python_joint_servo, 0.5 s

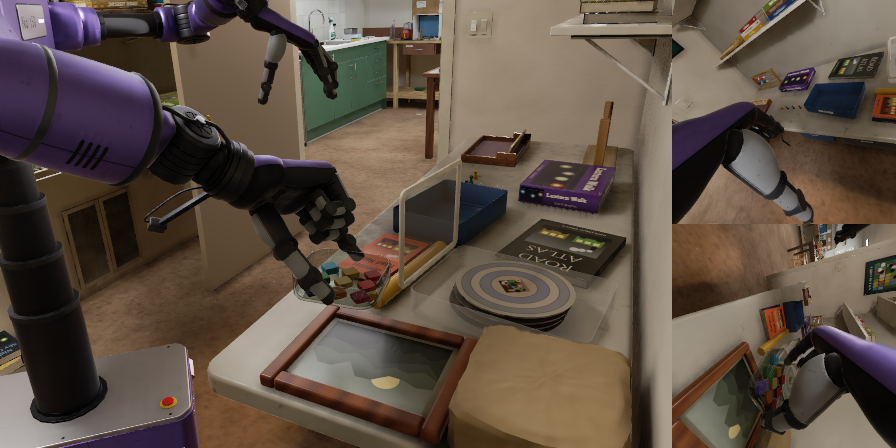R joints 27 99 -49 126 30 -21 8, 649 -646 157, 51 -39 -76, 61 79 1, 85, tips 26 7 218, 27 157 220, 11 79 110, -17 76 98, -38 74 89. L joints 90 26 -75 108 55 -96 75, 763 76 343, 0 0 -100, -100 0 0, 168, tips 26 19 216, 37 -182 218, 7 -183 219, -22 -184 213, -49 -181 180. Torso joints 454. Camera 417 -1417 575, 26 88 -39, 95 -30 -4
right.servo_j([0.464, 1.731, -0.859, 2.200, 0.519, -0.366, 0.145])
right.gripper.move(0.085)
right.move_thumb(0.026, 0.007, 0.218)
right.move_index(0.027, 0.157, 0.220)
right.move_middle(0.011, 0.079, 0.110)
right.move_ring(-0.017, 0.076, 0.098)
right.move_little(-0.038, 0.074, 0.089)
left.servo_j([1.572, 0.451, -1.308, 1.888, 0.951, -1.683, 1.316])
left.gripper.move(0.168)
left.move_thumb(0.026, 0.019, 0.216)
left.move_index(0.037, -0.182, 0.218)
left.move_middle(0.007, -0.183, 0.219)
left.move_ring(-0.022, -0.184, 0.213)
left.move_little(-0.049, -0.181, 0.180)
torso.move(0.454)

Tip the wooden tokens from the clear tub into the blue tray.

right.servo_j([0.481, 1.598, -0.802, 2.424, 0.426, -0.707, 0.230])
right.gripper.move(0.070)
right.move_thumb(0.026, 0.023, 0.218)
right.move_index(0.027, 0.141, 0.220)
right.move_ring(-0.018, 0.076, 0.097)
left.servo_j([1.572, 0.451, -1.308, 1.889, 0.950, -1.683, 1.317])
